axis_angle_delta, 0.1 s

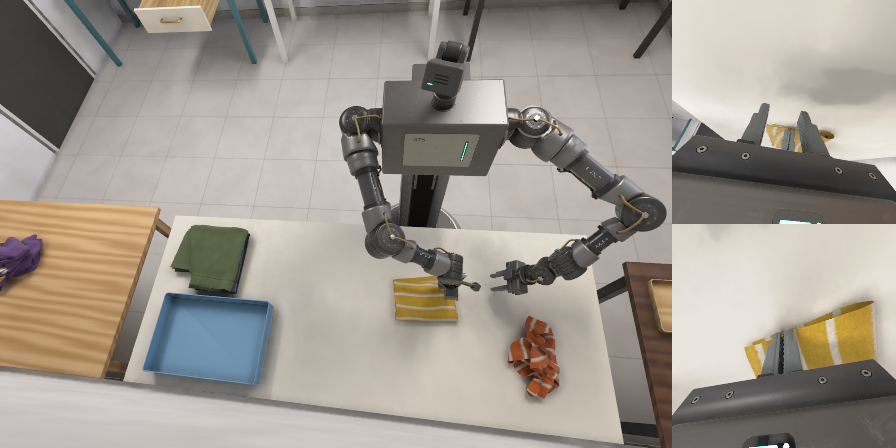R 453 100 819, 0 16 -99, 100 -2 0, 3. L 416 252 845, -1 -57 -82, 100 -2 0, 41. Base. Camera 859 -123 2270, -41 -16 -90, -11 99 -12

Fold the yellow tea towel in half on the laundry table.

right position: 0.0 0.0 0.0; rotation: 0.62 0.67 0.41 0.1; gripper: 0.0
left position: 0.0 0.0 0.0
base: 0.0 0.0 0.0
